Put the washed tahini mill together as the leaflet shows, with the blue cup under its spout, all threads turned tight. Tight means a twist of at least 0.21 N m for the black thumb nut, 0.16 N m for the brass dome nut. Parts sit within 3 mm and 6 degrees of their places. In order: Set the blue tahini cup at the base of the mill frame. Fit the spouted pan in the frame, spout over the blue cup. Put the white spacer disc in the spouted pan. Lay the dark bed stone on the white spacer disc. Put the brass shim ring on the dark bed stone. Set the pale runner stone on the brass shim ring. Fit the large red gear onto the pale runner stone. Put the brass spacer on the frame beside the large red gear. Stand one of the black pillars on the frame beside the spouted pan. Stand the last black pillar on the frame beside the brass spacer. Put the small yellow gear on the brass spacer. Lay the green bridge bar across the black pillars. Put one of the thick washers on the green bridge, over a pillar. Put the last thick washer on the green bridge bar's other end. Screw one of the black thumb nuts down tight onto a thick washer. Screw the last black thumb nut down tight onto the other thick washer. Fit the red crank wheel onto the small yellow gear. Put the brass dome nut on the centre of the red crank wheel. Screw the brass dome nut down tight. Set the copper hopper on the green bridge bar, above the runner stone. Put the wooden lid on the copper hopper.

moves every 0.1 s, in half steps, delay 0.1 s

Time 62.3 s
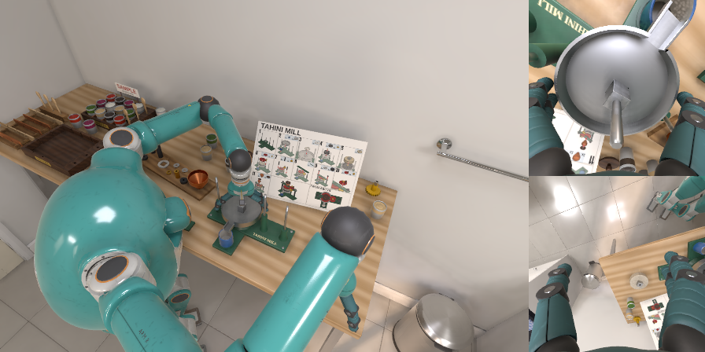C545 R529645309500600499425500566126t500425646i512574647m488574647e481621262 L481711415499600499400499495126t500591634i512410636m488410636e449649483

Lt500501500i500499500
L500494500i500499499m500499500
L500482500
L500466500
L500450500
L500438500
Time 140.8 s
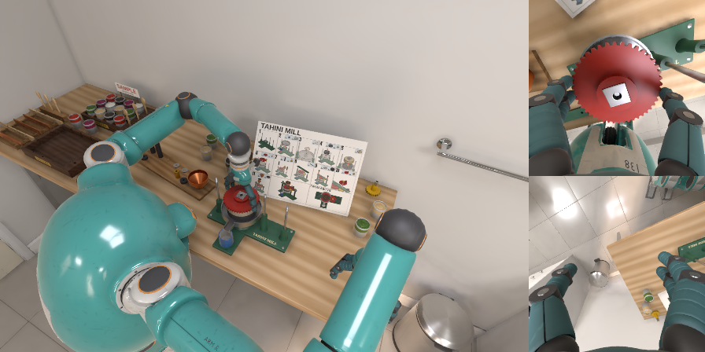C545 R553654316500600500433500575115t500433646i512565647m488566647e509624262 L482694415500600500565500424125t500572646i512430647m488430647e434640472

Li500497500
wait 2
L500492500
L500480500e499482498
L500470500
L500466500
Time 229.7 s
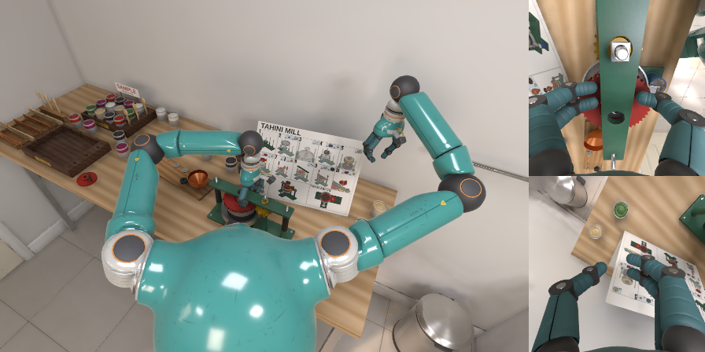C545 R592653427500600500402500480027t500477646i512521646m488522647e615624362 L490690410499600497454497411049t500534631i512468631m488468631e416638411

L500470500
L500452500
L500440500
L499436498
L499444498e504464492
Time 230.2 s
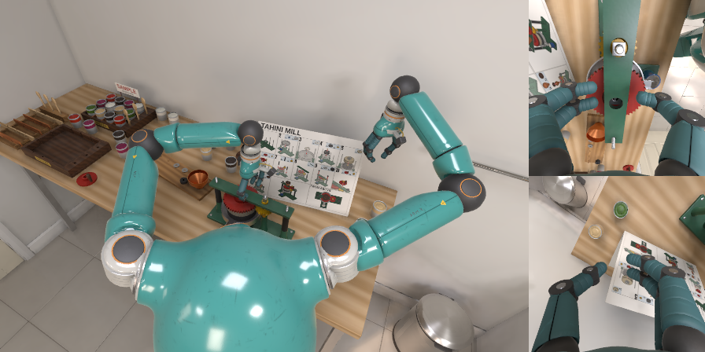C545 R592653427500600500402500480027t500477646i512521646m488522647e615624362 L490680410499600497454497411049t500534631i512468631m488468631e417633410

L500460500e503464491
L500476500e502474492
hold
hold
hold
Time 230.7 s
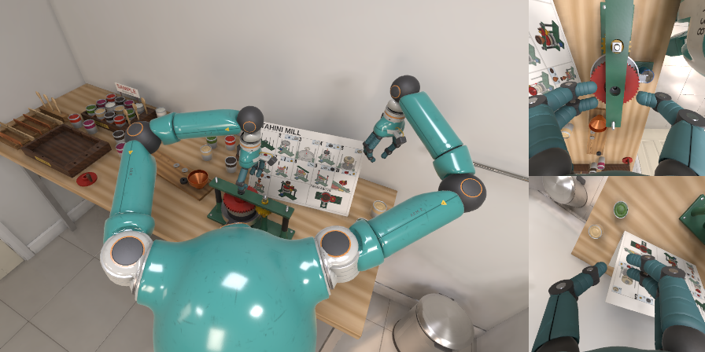C545 R592653427500600500402500480027t500477646i512521646m488522647e615624362 L490670410499600497454497411049t500534631i512468631m488468631e417626408

hold
B500502497
B499506486
B498512471
B497519457
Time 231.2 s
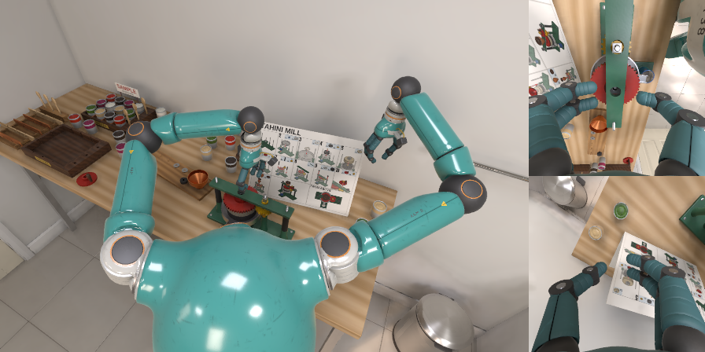C545 R593654425500600500402500482027t500477646i512521646m488522647e615624360 L491671410499600497453497412049t500534631i512468631m488468631e418626409

B496524446
B496528436
B496531431
B496532428
B497531429
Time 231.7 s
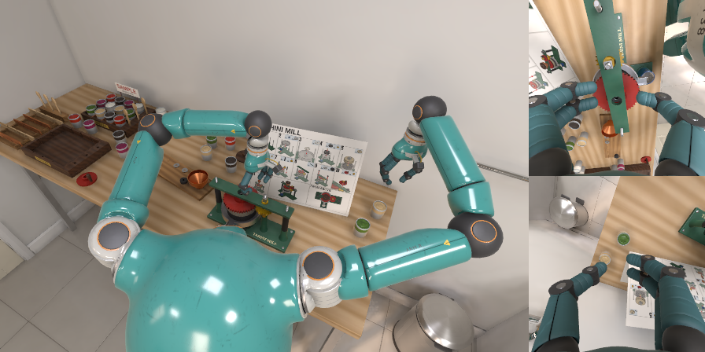C545 R599653398500600500400500503027t500477646i512521646m488522647e606624330 L496671405498600498435497424049t500534631i512468631m488468631e424626419

B497529433
B497526441
L503500501 B497521452
B498515464
B498509478
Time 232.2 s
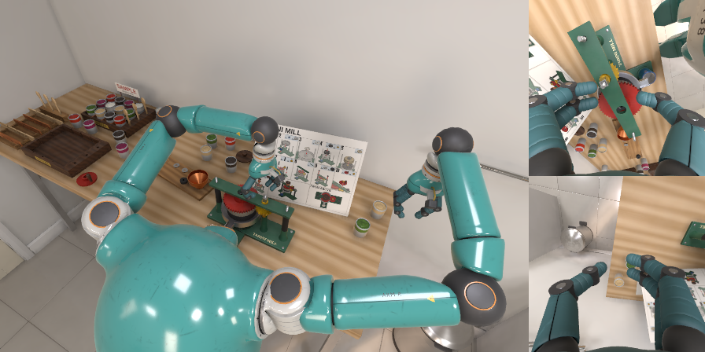C545 R598653368500600500404500527027t500477646i512521646m488522647e590624299 L499671399498600498419497441049t500534631i512468631m488468631e434626429

hold
hold
hold
hold
hold
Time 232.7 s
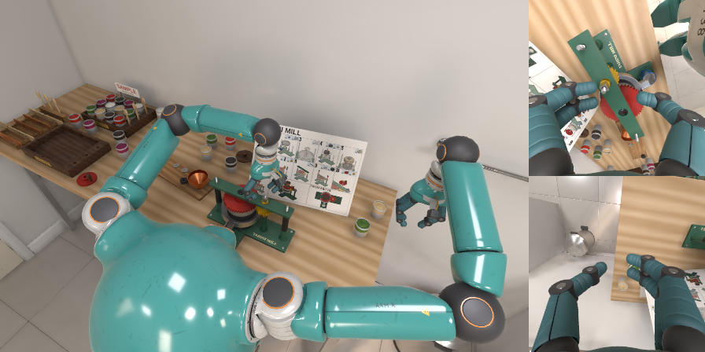C545 R598653363500600500405500530027t500477646i512521646m488522647e587624295 L501671397498600498417497444049t500534631i512468631m488468631e436626430

L490502510500490500500t500499499i500502499m500501499
L479506522500478500500t500495499i500505499m500505499
L461510539500462500500
L444512553501448502500i500505500m500505500
L430514565503436501500i500501500m500500501
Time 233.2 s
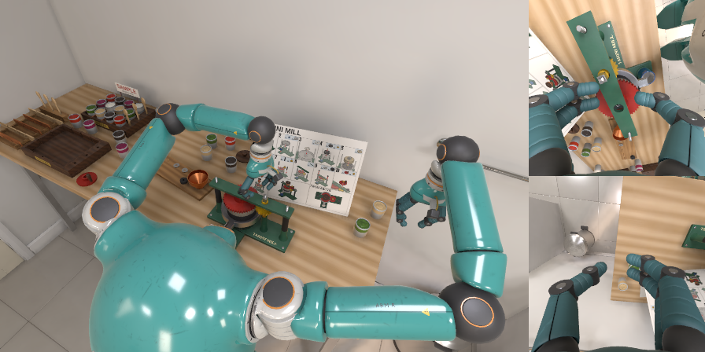C545 R598653363500600500405500530027t500477646i512521646m488522647e587624295 L496672402498600498427497431042t500530630i512471631m488471630e429626433

L426518572503428501500t500496499i500502500m500501500
L424518573501426502500t500498500m500502500
L423518575501426502500t500498499i500502499m500503499e401500504
L423518575502426499500t500497499i500504499m500505499
L424518573503426501500t500500499i500501500m500501500
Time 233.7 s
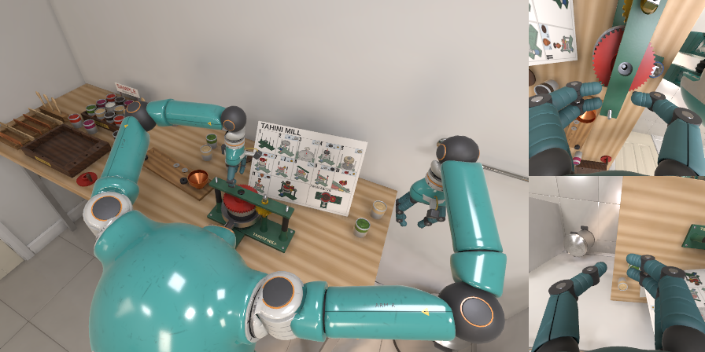C545 R598653363500600500405500530027t500477646i512521646m488522647e586624295 L476676421498600498485498401036t500527629i512474630m488474631e404628437

L424520573501426502500t500501501
L424524573501426502500m500498501
L424536573500426500500
L424548573502426499500m500499500e432514481
L424558573503428501500e439514481
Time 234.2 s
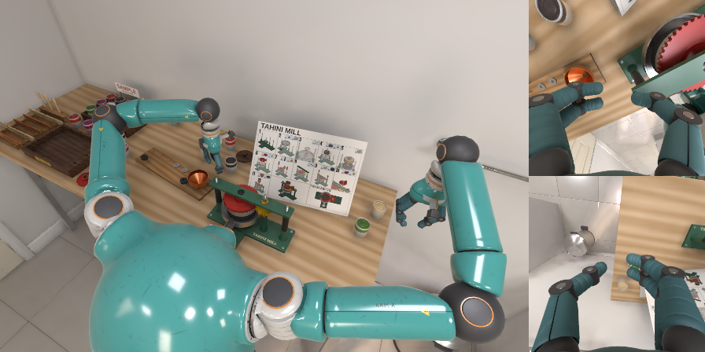C545 R598653363500600500405500530027t500477646i512521646m488522647e586624295 L455683441499600498553499415035t500527630i512475630m488475631e381631434

L423564575503428501500e446518481
L423570575502426499500e454522483
L424570573502426499500e460520484
L424572573500426500500
L424570573500428500500
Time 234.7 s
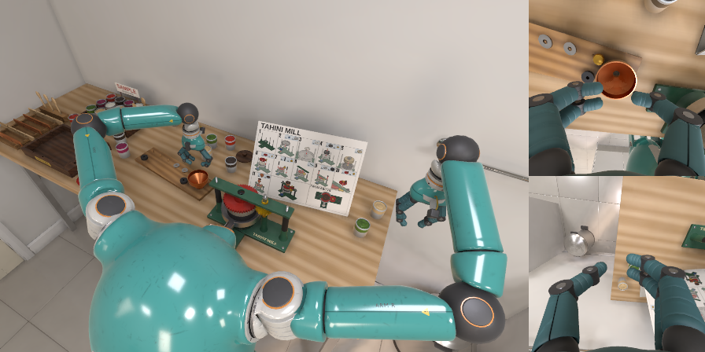C545 R598653363500600500405500530027t500477646i512521646m488522647e586624295 L434701461500600499595500469036t500527630i512475630m488474631e367636429

L431562569503432501500
L439556559503440501500
L456542542502456499500
L472526526502472499500
L487512513
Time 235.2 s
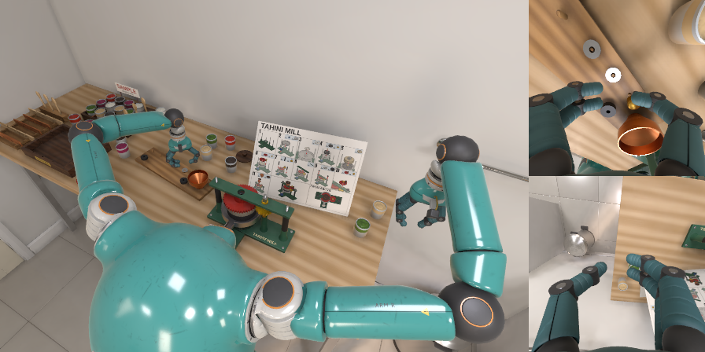C545 R598653363500600500405500530027t500477646i512521646m488522647e587624295 L416717478500600499596500527036t500527630i512475630m488474631e364642428

L498504504501498502500
hold
hold
L500498500
hold
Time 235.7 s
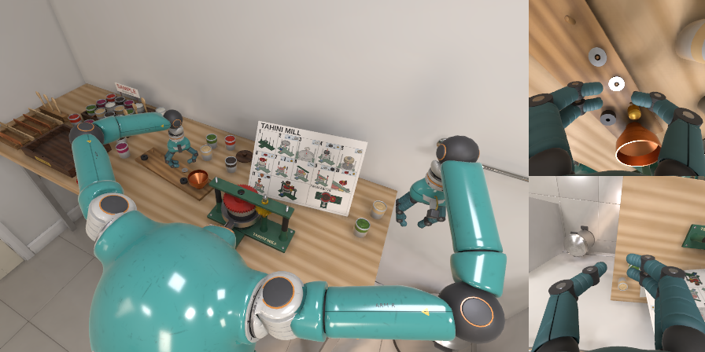C545 R598653363500600500405500530027t500477646i512521646m488522647e586624295 L415719480500600500595500533036t500527630i512475630m488474631e364643428

hold
L500500500
L500502500
L500508500
L502514499
L503526501
L503534501
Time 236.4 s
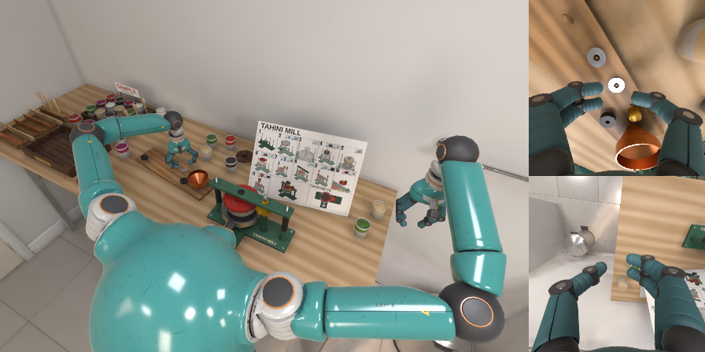C545 R598653363500600500405500530027t500477646i512521646m488522647e586624295 L415721480500600500595500532036t500527630i512475630m488474631e364643428

L501532502
L500524500
L500516500
L500508500
hold
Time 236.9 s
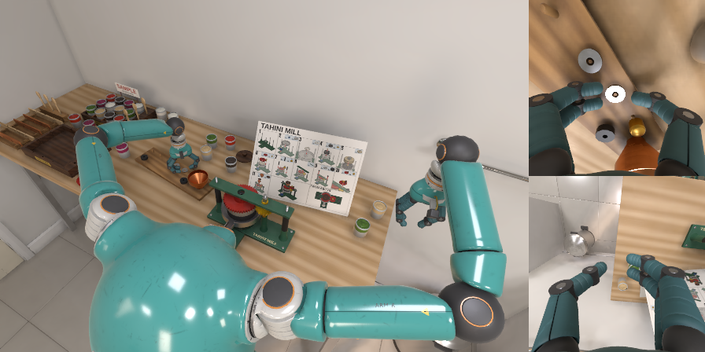C545 R598653363500600500405500530027t500477646i512521646m488522647e587624295 L415728480500600500595500533036t500527630i512475630m488474631e365647429

L500502500
hold
hold
Lt500495500i500504500m500504500
Lt500494500i500505500m500505500
Lm500505500
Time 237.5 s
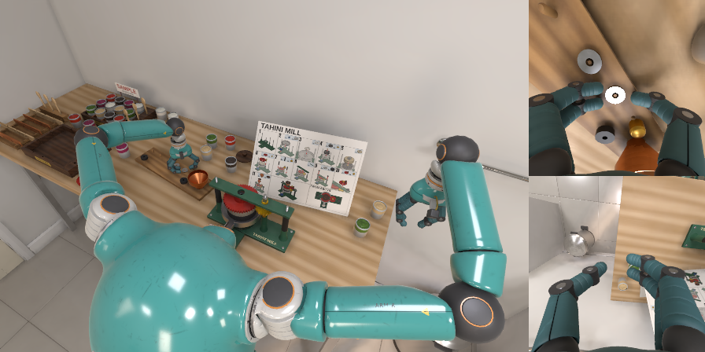C545 R598653363500600500405500530027t500477646i512521646m488522647e586624295 L415728480500600500595500533032t500525630i512476630m488476631e365647429

Lt500497500i500505500m500505500
Lt500498500i500505500m500505500
Lt500498500m500505500
Lt500497500i500505500m500505500
Lt500496500i500505500m500502500
